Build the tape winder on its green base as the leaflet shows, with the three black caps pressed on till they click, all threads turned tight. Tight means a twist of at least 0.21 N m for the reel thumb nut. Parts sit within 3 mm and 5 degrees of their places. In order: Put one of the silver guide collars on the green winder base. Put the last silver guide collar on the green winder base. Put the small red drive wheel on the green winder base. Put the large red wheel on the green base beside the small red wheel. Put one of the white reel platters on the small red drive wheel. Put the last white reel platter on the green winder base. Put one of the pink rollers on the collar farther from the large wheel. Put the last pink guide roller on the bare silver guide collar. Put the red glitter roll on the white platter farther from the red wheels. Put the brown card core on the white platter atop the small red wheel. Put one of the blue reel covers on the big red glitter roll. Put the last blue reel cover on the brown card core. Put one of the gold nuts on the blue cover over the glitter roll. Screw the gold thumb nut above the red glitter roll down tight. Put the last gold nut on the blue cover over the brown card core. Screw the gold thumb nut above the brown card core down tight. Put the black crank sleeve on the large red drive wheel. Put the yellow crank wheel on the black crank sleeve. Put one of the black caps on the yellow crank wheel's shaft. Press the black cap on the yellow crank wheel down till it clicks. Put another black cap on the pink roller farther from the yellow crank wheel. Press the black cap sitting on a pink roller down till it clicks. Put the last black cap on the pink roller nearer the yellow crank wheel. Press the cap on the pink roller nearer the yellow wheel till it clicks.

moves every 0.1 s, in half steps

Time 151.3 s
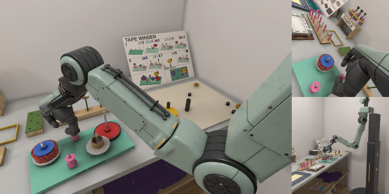C533 R441591347500600500412500548021t522528629i523585630m508552589r487549579e537568300

R607502530
R607502530499498499500
R607502530499498499500
R606502531
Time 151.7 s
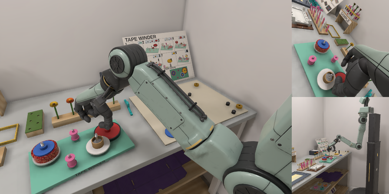C533 R464591354499600500411499547021t522528629i523585630m508552589r487549579e552571295

R607502533501498499500
R607502530
R607502530499498499500
R606500531499496499500
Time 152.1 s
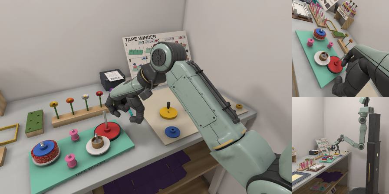C533 R487591360499600500411499545021t522528629i523585630m508552589r487549579e561571288

R607500530
R607502530500498497500
R606502531
R606506531500498497500
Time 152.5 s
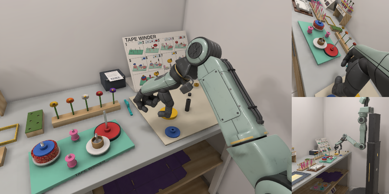C533 R510591367499600500410499543021t522528629i523585630m508552589r487549579e563571284

R602516530
R584540524
R561562517
R535562509
